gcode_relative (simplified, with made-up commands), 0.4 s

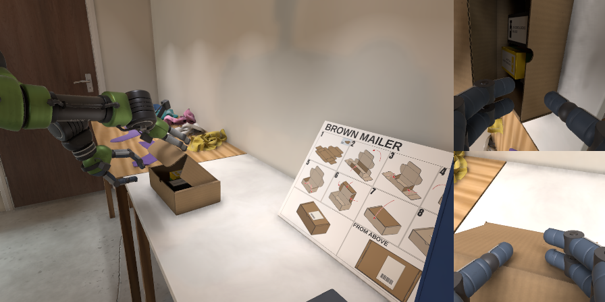R 502 1 963, 75 26 -61, 32 -95 0, 31, tips 0 -25 146, 12 22 147, -12 23 147. L 371 43 883, 86 1 -50, -50 -1 -86, 29, tips 0 24 145, 12 -23 146, -12 -23 146. Base. Camera 195 -787 1222, 49 81 -32, 85 -52 -1

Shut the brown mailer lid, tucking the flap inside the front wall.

T1 G91 G1 X-6.0 Y-3.4 Z-8.3 A-0.8 B3.2 C0.0 S30.3
T1 M100 (thumb) 0.0 0.2 -0.9
T2 G91 G1 X9.8 Y0.2 Z2.1 A0.0 B0.0 C0.0 S29.4
